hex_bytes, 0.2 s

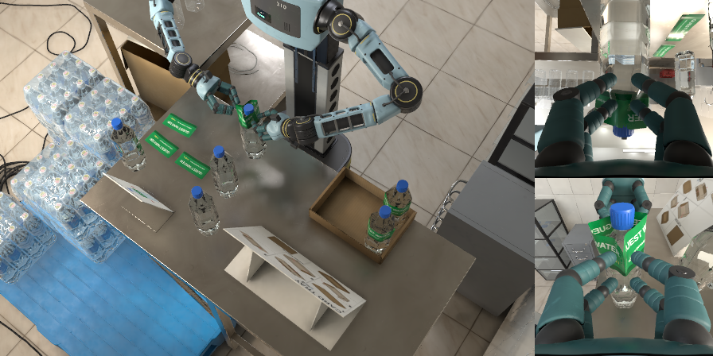R -196 1620 1132, 77 30 -57, -60 0 -80, 16, tips 18 -16 131, 19 16 131, -19 15 131, -19 -16 131. L -104 1627 1065, -65 57 50, -60 1 -80, 16, tips 19 16 131, 19 -16 131, -19 -16 131, -19 16 131. Base. Camera 1840, -4 88 47, 100 5 0

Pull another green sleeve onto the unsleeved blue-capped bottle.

7DB7FE8037FE69E7FBDC880080080080080080080080080080080080083A800809800800800DC3800800800800800800800800800800800800800800800
